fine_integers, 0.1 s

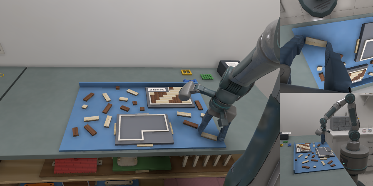R 357 -163 33, 10 14 -99, 62 77 17, 63. Base. Camera -37 245 597, 75 -26 -61, -30 -95 4
35749,-16295,3311,10276,29063,2540,6300,0,0,0

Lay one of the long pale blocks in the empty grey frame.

35841,-16268,2729,10270,29060,2536,6300,-4,-22,-1
